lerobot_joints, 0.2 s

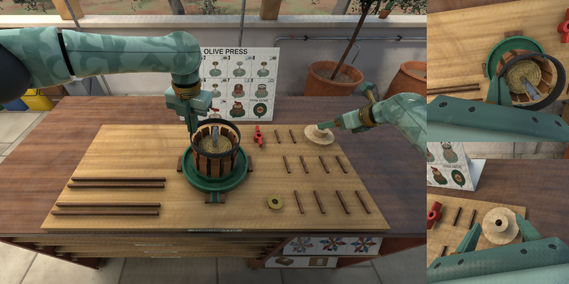R joints 45 50 -28 74 88 -70 -1, 624 -422 114, 60 25 -77, 38 -92 0, 75. L joints 106 15 -107 79 131 -93 69, 526 60 185, 0 -1 -100, -34 -94 1, 2. Torso joints 357. Base. Head 0 48. Camera 139 -1 552, 67 0 -74, 0 -100 0
{"right_j1.pos": 45.4, "right_j2.pos": 50.0, "right_j3.pos": -27.7, "right_j4.pos": 74.2, "right_j5.pos": 88.5, "right_j6.pos": -70.5, "right_j7.pos": -1.1, "right_grip.pos": 68, "left_j1.pos": 106.3, "left_j2.pos": 15.3, "left_j3.pos": -106.5, "left_j4.pos": 78.9, "left_j5.pos": 130.9, "left_j6.pos": -93.2, "left_j7.pos": 68.6, "left_grip.pos": 2, "t1.pos": 357.0, "forward.pos": 0.0, "left.pos": 0.0, "turn_left.pos": 0.0, "pan.pos": -0.1, "tilt.pos": 47.9}

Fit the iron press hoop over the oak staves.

{"right_j1.pos": 45.3, "right_j2.pos": 50.1, "right_j3.pos": -27.7, "right_j4.pos": 74.2, "right_j5.pos": 88.5, "right_j6.pos": -70.5, "right_j7.pos": -1.1, "right_grip.pos": 68, "left_j1.pos": 105.7, "left_j2.pos": 15.7, "left_j3.pos": -106.2, "left_j4.pos": 79.0, "left_j5.pos": 130.6, "left_j6.pos": -92.6, "left_j7.pos": 68.0, "left_grip.pos": 0, "t1.pos": 357.1, "forward.pos": 0.0, "left.pos": 0.0, "turn_left.pos": 0.0, "pan.pos": 0.0, "tilt.pos": 47.9}
